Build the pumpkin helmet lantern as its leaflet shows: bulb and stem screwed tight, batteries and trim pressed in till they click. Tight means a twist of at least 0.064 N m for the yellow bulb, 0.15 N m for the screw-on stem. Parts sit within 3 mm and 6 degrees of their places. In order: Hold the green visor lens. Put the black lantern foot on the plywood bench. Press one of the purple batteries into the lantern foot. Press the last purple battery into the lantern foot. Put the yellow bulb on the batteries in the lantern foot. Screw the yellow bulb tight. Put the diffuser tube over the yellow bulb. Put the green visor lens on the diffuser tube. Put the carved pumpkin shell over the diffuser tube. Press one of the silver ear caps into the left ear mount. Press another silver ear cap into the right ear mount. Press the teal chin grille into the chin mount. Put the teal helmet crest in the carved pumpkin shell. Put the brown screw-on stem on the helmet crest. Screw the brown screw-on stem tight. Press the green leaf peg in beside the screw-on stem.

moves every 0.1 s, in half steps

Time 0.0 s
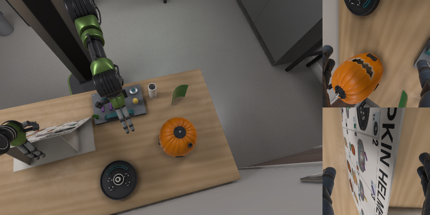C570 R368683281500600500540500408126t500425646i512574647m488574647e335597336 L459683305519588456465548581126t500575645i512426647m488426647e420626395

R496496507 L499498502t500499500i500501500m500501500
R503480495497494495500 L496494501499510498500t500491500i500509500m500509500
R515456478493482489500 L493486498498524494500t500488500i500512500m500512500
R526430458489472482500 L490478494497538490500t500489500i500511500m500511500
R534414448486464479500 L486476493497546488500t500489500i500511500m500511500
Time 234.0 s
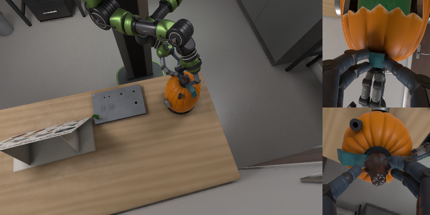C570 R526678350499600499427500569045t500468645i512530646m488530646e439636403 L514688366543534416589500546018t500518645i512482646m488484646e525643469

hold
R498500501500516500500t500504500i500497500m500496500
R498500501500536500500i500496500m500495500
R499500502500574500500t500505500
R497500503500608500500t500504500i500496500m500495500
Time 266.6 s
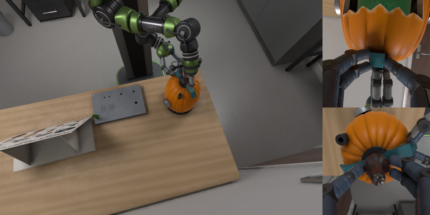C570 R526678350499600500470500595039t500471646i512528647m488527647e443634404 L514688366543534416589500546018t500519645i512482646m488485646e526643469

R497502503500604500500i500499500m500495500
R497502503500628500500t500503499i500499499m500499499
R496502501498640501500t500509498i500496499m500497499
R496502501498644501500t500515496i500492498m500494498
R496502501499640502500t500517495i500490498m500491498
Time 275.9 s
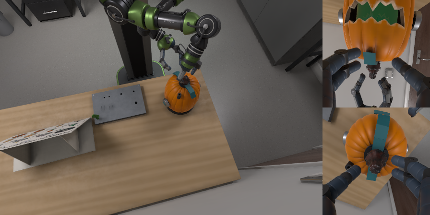C570 R525669350500600501562499578047t500467645i512531646m488532646e458624398 L515689377536543417591502540048t500534646i512468646m488468647e534640474

R441450480503454495500 L577526589540510525500
R403476469505456495500 L590520590544502526500
R374504462507458496500 L594510591545494523500
R360524462507460496500 L595502587546486519500
R363538465508462498500 L592500582545484515500
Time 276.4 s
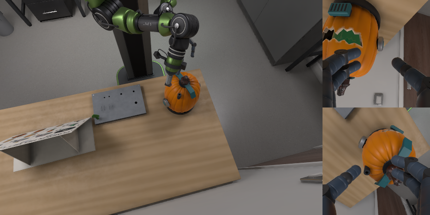C570 R507667344502600505538495592047t500467645i512531646m488532646e443634400 L532693394528570434591504542048t500534646i512468646m488468647e532629498

R368546470506462498500 L592504575544484511500
R375554471506462500500 L586506575540490512500
R375562473504462501500 L575506575536496511500
R375570473504460501500 L555502562525500510500
R374578475504460501500 L533500541
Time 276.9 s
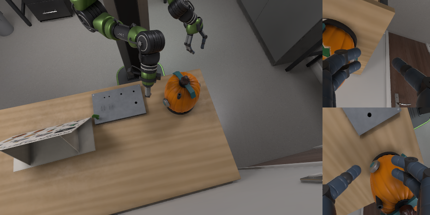C570 R483678338500600510513490599047t500467645i512531646m488532646e424642405 L546694407524586454588501547048t500534646i512468646m488468647e495626505

R376582475504460501500 L516498521
R378586476504460501500
R379586478502460499500
R379584478499460498500
R384572483493464498500
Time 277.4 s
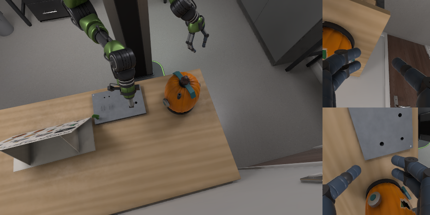C570 R460694333497599512487488598047t500467645i512531646m488532646e410645413 L547694409523586455588500547048t500534646i512468646m488468647e488626504

R393556486491470496500
R419536492489478497500
R450520497
hold
hold
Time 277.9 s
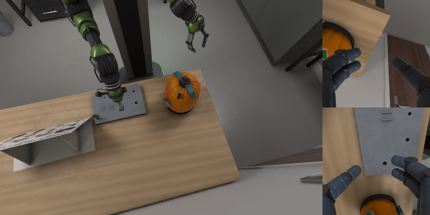C570 R448701332498600507475493597047t500467645i512531646m488532646e404646421 L547694409523586455588500547048t500534646i512468646m488468647e488626504

hold
hold
hold
hold
B500498500
B500490500
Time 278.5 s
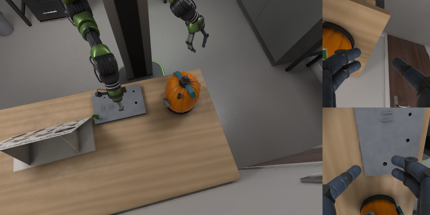C570 R447701332498600506475493597047t500467645i512531646m488532646e403646421 L547694409523586455588500547048t500534646i512468646m488468647e488626504

B501476500
B503461500
B504450500
B504444500
B503442500
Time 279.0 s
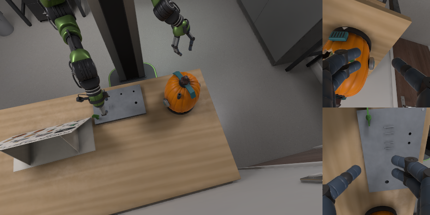C570 R425701325498600507475493597047t500467645i512531646m488532646e384646415 L525694402524586455588500547048t500534646i512468646m488468647e471625499

B503446500
B503455500
B502467500
B501482500
L509502504
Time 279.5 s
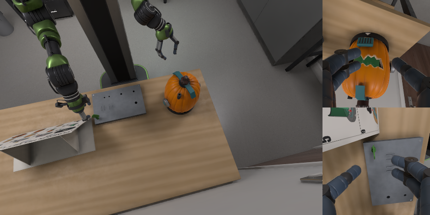C570 R408701319498600507475493597047t500467645i512531646m488532646e365646409 L507694397524586455588500547048t500534646i512468646m488468647e449626492

hold
hold
hold
hold
hold
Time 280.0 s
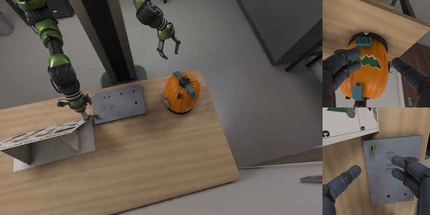C570 R409701320498600506475493597047t500467645i512531646m488532646e365646409 L509694397523586455588500547048t500534646i512468646m488468647e450625492

hold
hold
hold
R502502501m500499500
R501522502500502500500t500508500i500492500m500491500
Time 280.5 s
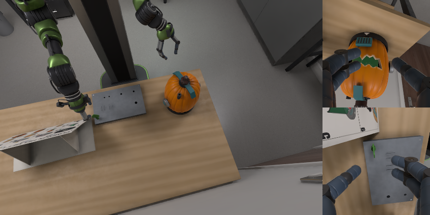C570 R409701320498600507475493597047t500467645i512531646m488531646e365646409 L509694397523586455588500547048t500534646i512468646m488468647e450625492

R498546501500504500500t500511500i500489500m500488500
R498566501t500505500i500496500m500497500
R498574501499506498500t500503500i500497500m500497500
R501578502t500502500i500498500m500497500
R501580502i500498500m500497500
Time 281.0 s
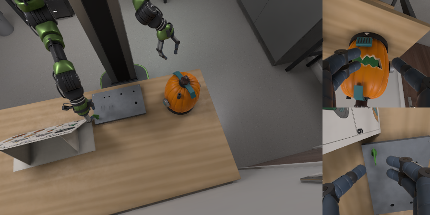C570 R409713320498600507478493597030t500476645i512523646m488523647e365646408 L509694397523586455588500547048t500534646i512468646m488468647e450625492

R501576502t500508498i500494499m500493498
R501568502500500500500t500502500i500498500m500498500
R499554502t500502500i500498500m500497500
R498542501t500506499i500495499m500494499
R498530501t500500501i500499500m500499500
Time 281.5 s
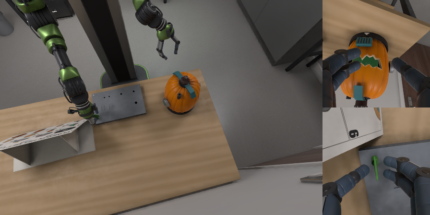C570 R409725320498600507478493597018t500482644i512519646m488517646e366646406 L509694397523586455588500547048t500534646i512468646m488468647e450625492

R500522500t500505499i500496499m500496499
Rt500496501i500502501m500504501
hold
Rt500496501
hold
R499500502
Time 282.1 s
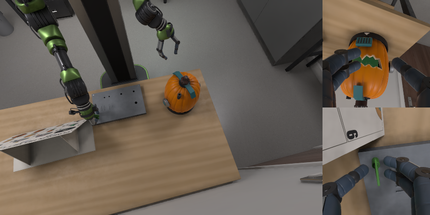C570 R409727320498600507478493597023t500479645i512520646m488520646e367646406 L509694397523586455588500547048t500534646i512468646m488468647e450625492

hold
Rt500503500i500497500m500496500
Rt500504500i500496500
Rt500504500i500496500m500495500
Rt500504500i500496500m500495500
Rt500504500i500496500m500495500
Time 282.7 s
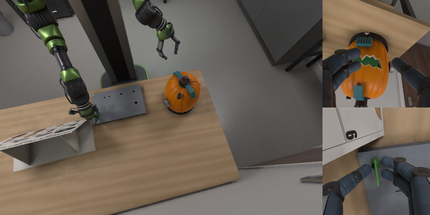C570 R409727320498600507478493597014t500484645i512515646m488514646e366646406 L509694397523586455588500547048t500534646i512468646m488468647e450625492

Rt500504500i500496500m500495500
Rt500504500i500496500m500495500
Rt500504500i500496500m500495500
Rt500504500i500496500m500495500
Rt500504500i500496500m500495500
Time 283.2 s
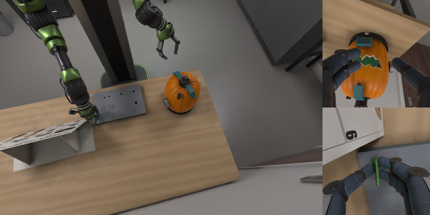C570 R409727320498600507478493597002t500490645i512510646m488508647e366646406 L509694397523586455588500547048t500534646i512468646m488468647e450625492

Rt500504500i500495500m500496500
Rt500499500i500495500m500499500
Rt500508496i500494497m500493497
Rt500518490i500487493m500486492
R500498500t500526485i500483490m500480489
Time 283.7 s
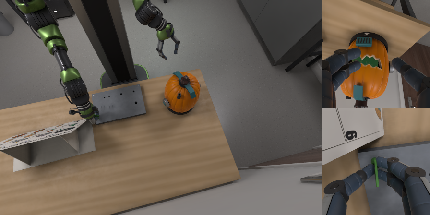C570 R409727320498600507478493597000t500491644i512507646m488505646e366646406 L509694397523586455588500547048t500534646i512468646m488468647e450625492

R500484500t500524486
R502466499
R519444501500496500500
R542428502500492500500
R577422503502488499500
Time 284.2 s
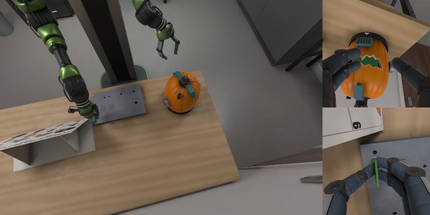C570 R412719320498600507476493597000t500492644i512507646m488505646e366646406 L509694397523586455588500547048t500534646i512468646m488468647e450625492

R609424505502484499500
R630430507502482499500
R641436511502480499500
R644438514502480501500
R645438518502482499500
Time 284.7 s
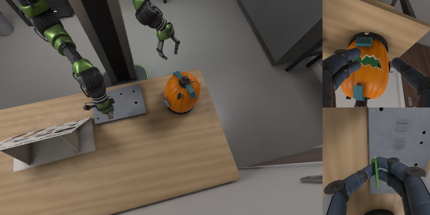C570 R436707321497600508465492593000t500492644i512507646m488505646e374645399 L509694397523586455588500547048t500534646i512468646m488468647e450625492

R646438520502484499500
R644438522502484499500
R644436522502486499500
R644434522500488500500
R642432521500490500500
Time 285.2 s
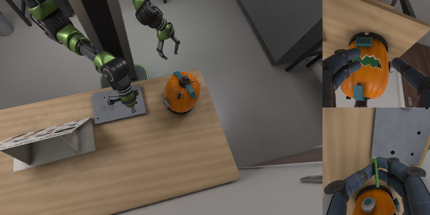C570 R464695325496600508456491589000t500492644i512507646m488505646e389640391 L509694397523586455588500547048t500534646i512468646m488468647e450625492

R642430521500490500500
R640426521499492498500
R637424520498492499500
R636420521498492499500
R633418519498492499500
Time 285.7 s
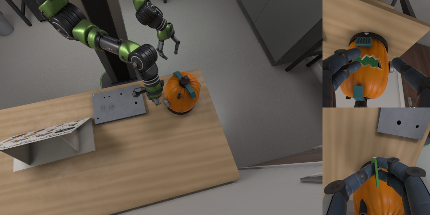C570 R490681328495600507451492587000t500492644i512507646m488505646e408630384 L509694397523586455588500547048t500534646i512468646m488468647e450625492

R632414522499492498500
R630414522499494498500
R626416523499494498500
R616428526499494498500
R584466521
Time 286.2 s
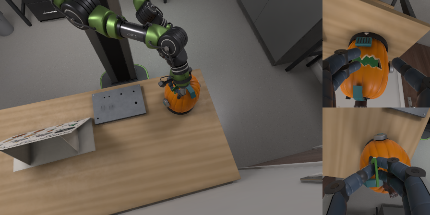C570 R515667332495600506447492585000t500492644i512507646m488505646e428614381 L509694397523586455588500547048t500534646i512468646m488468647e450625492

R549506514499496498500
R519524508
hold
hold
hold
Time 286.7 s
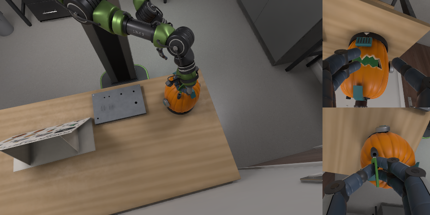C570 R519669333496600506446492584000t500492644i512507646m488505646e433607380 L509694397523586455588500547048t500534646i512468646m488468647e450625492

hold
Rt500522487m500480489
hold
R496502501
R494504502
R492504502
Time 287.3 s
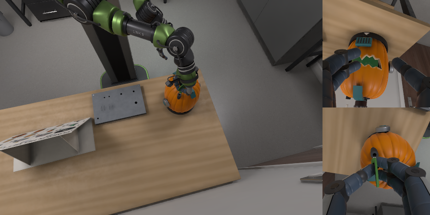C570 R519670334496600506446492584000t500492644i512507646m488505646e433608380 L509694397523586455588500547048t500534646i512468646m488468647e450625492

R494502502
hold
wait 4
R496496501
hold
hold
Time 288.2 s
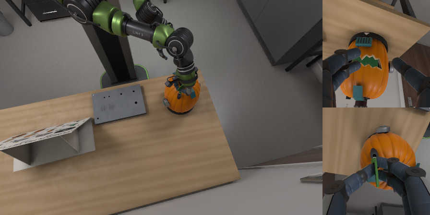C570 R519670333496600506446493584000t500492644i512507646m488505646e432608380 L509694397523586455588500547048t500534646i512468646m488468647e450625492

hold
R495506503
R495514503
R495518503
R496516501
R496512501
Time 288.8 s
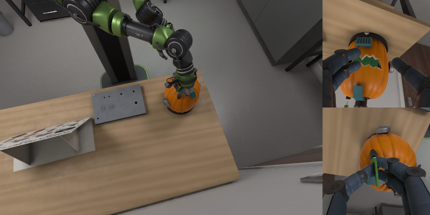C570 R518672334496600506446493584000t500492644i512507646m488505646e432608380 L509694397523586455588500547048t500534646i512468646m488468647e450625492

R496510501
R497510503
R497510503
hold
hold
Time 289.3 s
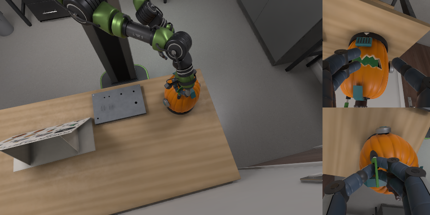C570 R518674334496600506446493584000t500492644i512507645m488505646e432608380 L509694397523586455588500547048t500534646i512468646m488468647e450625492

Rt500521488i500483491
hold
hold
R496508501501498498500
R494512500503496495500
R494516500
